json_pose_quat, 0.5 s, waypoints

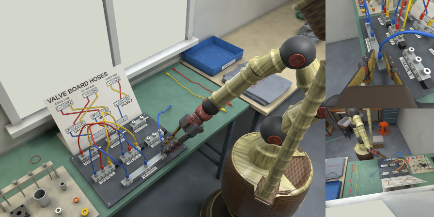R 427 244 75, 41 69 -59, 86 -51 1, 26. Base. Camera 23 891 1049, 39 -61 -69, -84 -54 -1
{"arm": {"position": [0.427, 0.244, 0.075], "rotation": [0.220, -0.774, -0.444, -0.394], "gripper": 0.026}, "base": [0.000, 0.000, 0.000]}

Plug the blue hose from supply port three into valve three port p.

{"arm": {"position": [0.408, 0.209, 0.106], "rotation": [0.195, -0.777, -0.465, -0.376], "gripper": 0.022}}
